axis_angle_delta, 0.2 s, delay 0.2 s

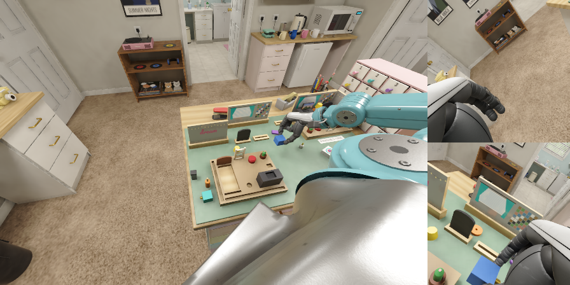R 254 -525 117, 12 21 -97, 87 -49 0, 14, tips 15 26 124, 15 65 125, 7 45 63. L 418 299 196, 0 -1 -100, -94 35 -1, 60, tips 15 -9 125, 24 -84 125, 7 -84 125. Base. Head -42 47. Camera 123 -53 533, 51 -46 -73, -67 -74 0

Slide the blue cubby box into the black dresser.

right position: 0.0 2.4 -0.1; rotation: 0.00 0.01 1.00 16.4; gripper: 0.0; thumb: 0.1 1.2 -0.3; index: 0.2 -1.2 -0.3; middle: 0.0 0.0 0.0
left position: 0.0 0.0 0.0; gripper: 5.9; thumb: 0.0 -0.1 0.0; index: 0.0 0.1 0.0; middle: 0.0 0.1 0.0
base: 0.0 0.0 0.0
